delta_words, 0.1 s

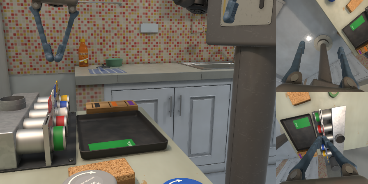R -193 45 587, -7 100 -2, -97 -8 -24, 0. L 241 -37 494, 0 100 0, -79 0 61, 124. Camera 1063, 0 22 98, 100 0 0

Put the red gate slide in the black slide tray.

R left 1 down 5 tipaway 0 L right 0
